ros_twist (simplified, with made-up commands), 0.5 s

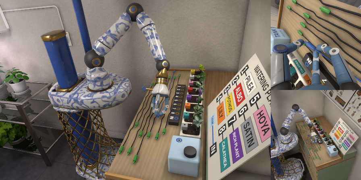R 437 -131 54, -1 -64 -76, 2 76 -64, 28, tips 0 -45 147, 9 5 147, -9 5 147. Base. Camera 622 -910 661, -31 81 -50, 95 29 -11

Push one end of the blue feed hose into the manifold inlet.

twist: {linear: {x: 0.002, y: 0.004, z: 0.009}, angular: {x: -0.22, y: -0.01, z: 0.01}}
gripper: {position: 0.028}
thumb: {thumb_x: 0.000, thumb_y: 0.000, thumb_z: 0.000}
index: {index_x: 0.000, index_y: 0.000, index_z: 0.000}
middle: {middle_x: 0.000, middle_y: 0.000, middle_z: 0.000}
cmd_vel: {linear: {x: 0.000, y: 0.000}, angular: {z: 0.000}}
